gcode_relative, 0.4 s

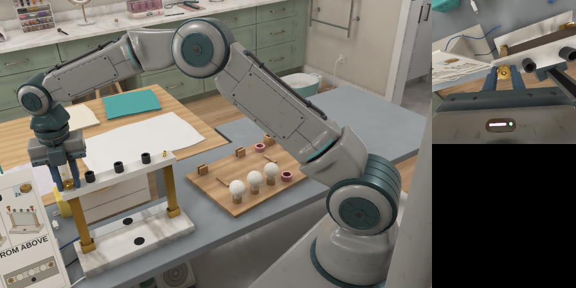R 612 305 236, 0 0 -100, -48 -88 0, 27. Camera -158 560 759, 62 -59 -51, -71 -70 -5

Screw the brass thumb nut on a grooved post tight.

G91 G1 X0.8 Y0.3 Z0.0 A0.0 B0.0 C0.0 S41.7
